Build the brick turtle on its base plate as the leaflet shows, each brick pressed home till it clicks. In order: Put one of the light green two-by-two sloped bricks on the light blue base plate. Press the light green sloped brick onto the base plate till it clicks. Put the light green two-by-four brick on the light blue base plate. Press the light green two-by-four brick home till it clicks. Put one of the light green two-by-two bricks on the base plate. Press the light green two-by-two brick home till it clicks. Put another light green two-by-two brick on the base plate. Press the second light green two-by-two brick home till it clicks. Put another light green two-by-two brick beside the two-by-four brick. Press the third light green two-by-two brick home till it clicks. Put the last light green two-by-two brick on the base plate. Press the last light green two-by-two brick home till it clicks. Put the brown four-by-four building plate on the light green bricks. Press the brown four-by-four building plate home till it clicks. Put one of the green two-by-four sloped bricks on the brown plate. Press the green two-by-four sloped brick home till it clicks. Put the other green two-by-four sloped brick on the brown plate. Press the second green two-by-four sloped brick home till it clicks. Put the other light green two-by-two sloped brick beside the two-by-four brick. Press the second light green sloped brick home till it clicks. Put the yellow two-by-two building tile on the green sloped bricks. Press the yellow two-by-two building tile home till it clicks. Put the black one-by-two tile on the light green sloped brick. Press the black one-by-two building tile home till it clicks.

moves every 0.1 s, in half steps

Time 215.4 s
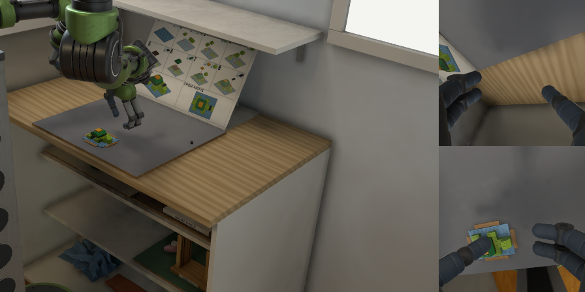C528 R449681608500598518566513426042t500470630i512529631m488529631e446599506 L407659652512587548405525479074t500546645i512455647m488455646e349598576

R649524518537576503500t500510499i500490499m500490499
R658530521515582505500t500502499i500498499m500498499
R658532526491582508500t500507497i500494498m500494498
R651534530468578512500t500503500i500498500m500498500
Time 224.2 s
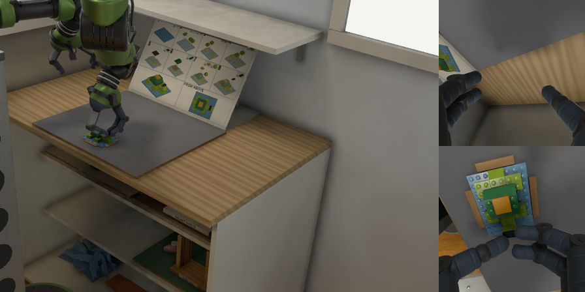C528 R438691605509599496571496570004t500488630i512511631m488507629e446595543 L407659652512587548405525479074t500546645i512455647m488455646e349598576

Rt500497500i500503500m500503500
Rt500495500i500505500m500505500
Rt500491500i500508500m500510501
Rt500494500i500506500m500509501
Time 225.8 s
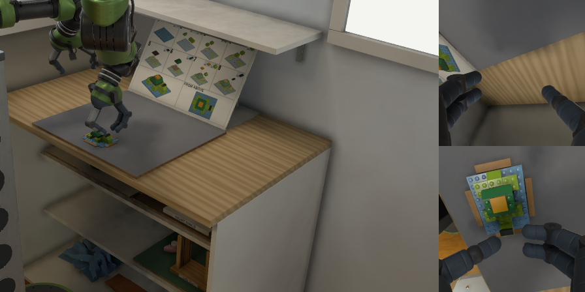C528 R439689606508600497570497571022t500480630i512519631m488519630e447595542 L407659652512587548405525479074t500546645i512455647m488455646e349598576

R541466560508480514500
R541472564508480514500
R530482545
R516490523503492505500
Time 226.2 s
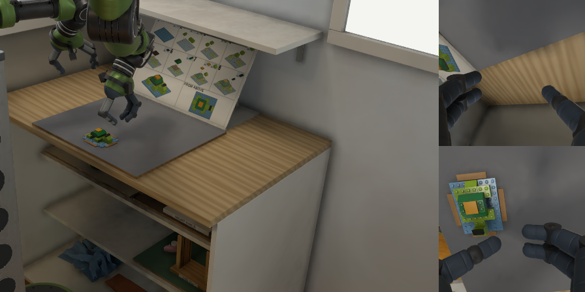C528 R444685615501600501563498577022t500480630i512519631m488519630e449593549 L407659652512587548405525479074t500546645i512455647m488455646e349598576

hold
hold
hold
hold
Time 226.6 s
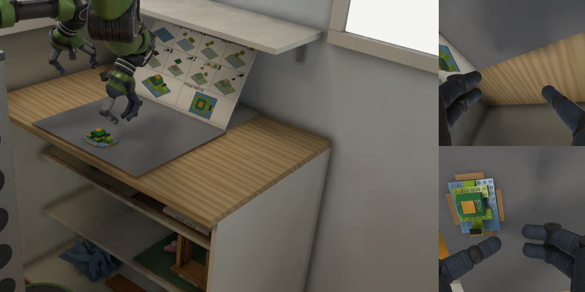C528 R444685615501600502562498578022t500480630i512519631m488519630e449592550 L407659652512587548405525479074t500546645i512455647m488455646e349598576

Rt500492500i500508500m500509501
Rt500484505i500516505m500517506
Rt500477515i500523515m500524516
R499500498t500484514i500519514
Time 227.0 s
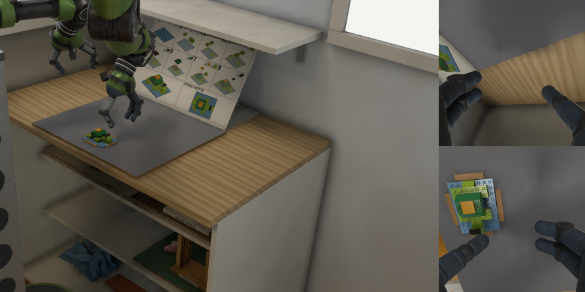C528 R444685616501600501562498578062t500460640i512539642m488539642e449592550 L407659652512587548405525479074t500546645i512455647m488455646e349598576

R498504497
R498508497t500496503
R499514498m500501501
R501518497
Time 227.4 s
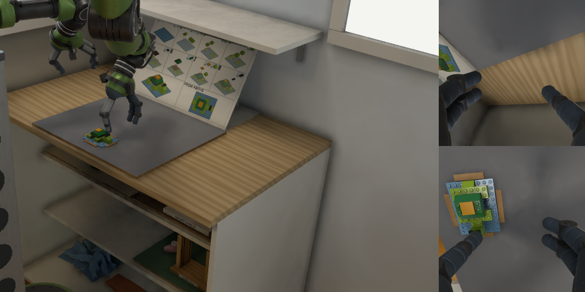C528 R444686615501600501562498578074t500454645i512545646m488545646e449592551 L407659652512587548405525479074t500546645i512455647m488455646e349598576

R501522497
R501524497
R501530497
R500534496
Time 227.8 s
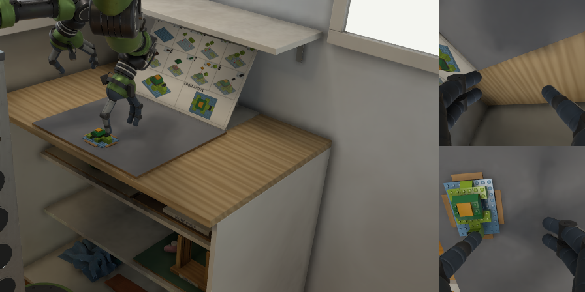C528 R444687616499600500562500578075t500453644i512545646m488545647e450591554 L407659652512587548405525479074t500546645i512455647m488455646e349598576

R500534496
hold
Rt500501502
R499528494t500501503
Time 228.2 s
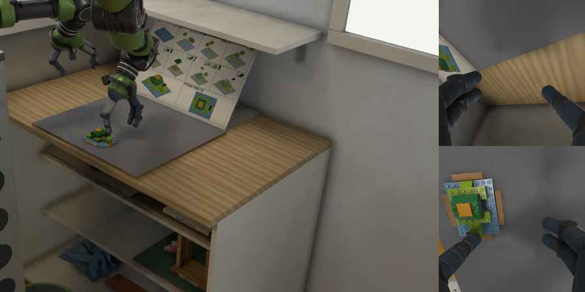C528 R444688616498600498562503579075t500453644i512545646m488545647e450589557 L407659652512587548405525479074t500546645i512455647m488455646e349598576

R499518494t500502503
R499508494t500502503
R498498492
R498490492t500502502
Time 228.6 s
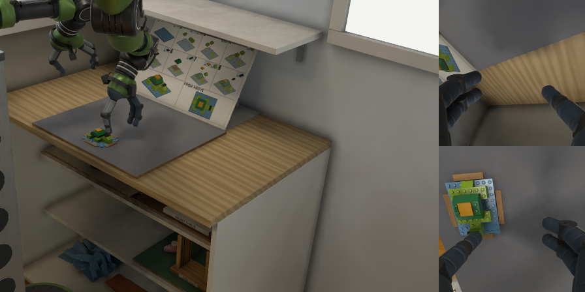C528 R444687616498600498562503578075t500454646i512545646m488545647e450590555 L407659652512587548405525479074t500546645i512455647m488455646e349598576

R498482492
R495474491
R490468487t500500499
R487466482t500499499
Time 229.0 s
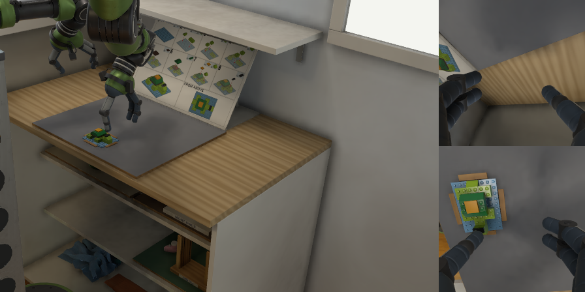C528 R443683615501600501562499578073t500455647i512545646m488545647e449593549 L407659652512587548405525479074t500546645i512455647m488455646e349598576

R488476484t500499499
Rt500499499
hold
hold
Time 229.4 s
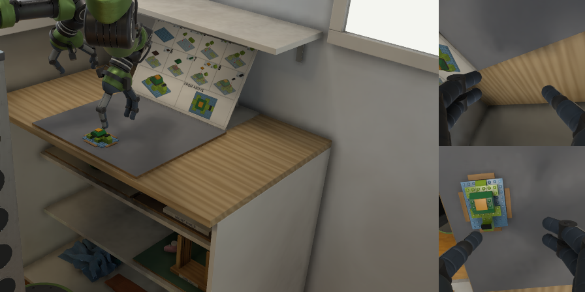C528 R442681613501600502562498578074t500454646i512545646m488545647e448594546 L407659652512587548405525479074t500546645i512455647m488455646e349598576

hold
hold
R517480485505502497500t500496500i500504500m500504500 Lt500504500i500496500m500496500
R539460472513506494500t500492500i500508500m500508500 Lt500508500i500492500m500492500
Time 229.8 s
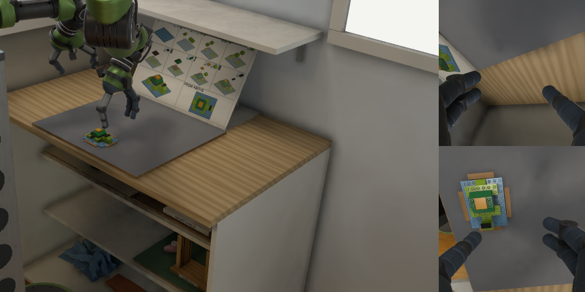C528 R443681613501600502562498578076t500453645i512546646m488546647e449594545 L407659652512587548405525479076t500547645i512454647m488454646e349598576

R571446448527514491500m500507500
R596442430540520485500
R616444414544526483500
R625448408541528480500
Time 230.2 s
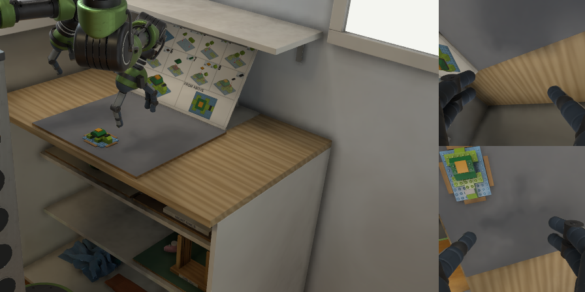C528 R455673605508598518568482571089t500446645i512553646m488553647e448599524 L407659652512587548405525479089t500554645i512447647m488448646e349598576

R629452408531532479500
R630458410522532478500
R631460411511534475500
R633464410502534473500
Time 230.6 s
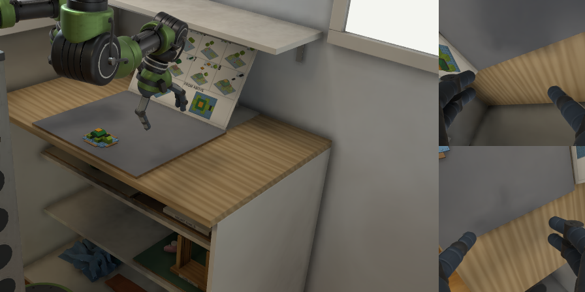C528 R478665590524593529576464553090t500446645i512553646m488553647e443598506 L407659652512587548405525479089t500554645i512447647m488447646e349598576

R633466410499536471500
R630470410497534472500
R614474422499528475500
R590480436500520481500
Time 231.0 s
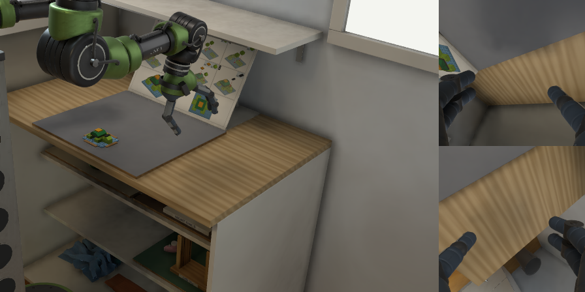C528 R496661578539589524579455542090t500446645i512553646m488553647e438598502 L407659652512587548405525479089t500554645i512447647m488447646e349598576

R559488458
R530494477500506493500
hold
hold
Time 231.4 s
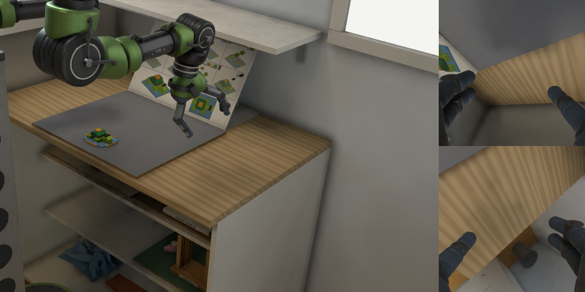C528 R503659573544587522578450538090t500446645i512553646m488553647e436597502 L407659652512587548405525479089t500554645i512447647m488447646e349598576

R501498497499500498500
hold
R499500498
hold
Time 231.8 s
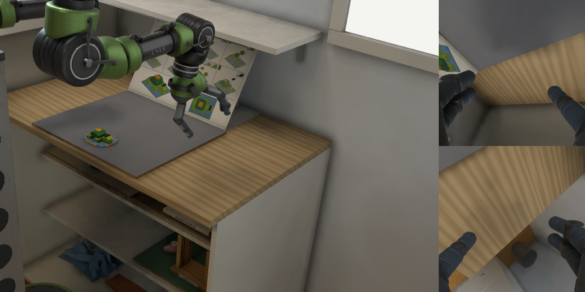C528 R503659573545587522578450538090t500446645i512553646m488553647e436597502 L407659652512587548405525479089t500554645i512447647m488447646e349598576

hold
hold
hold
hold
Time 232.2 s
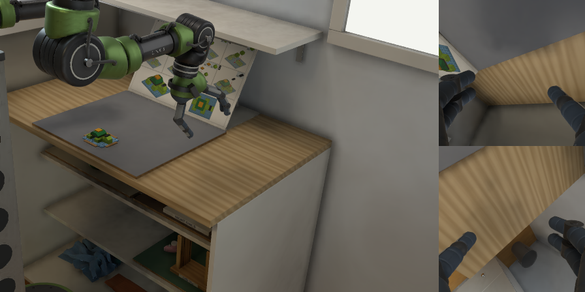C528 R503659573545587522578450538090t500446645i512553646m488553647e436597502 L407659652512587548405525479089t500554645i512447647m488447646e349598576

done
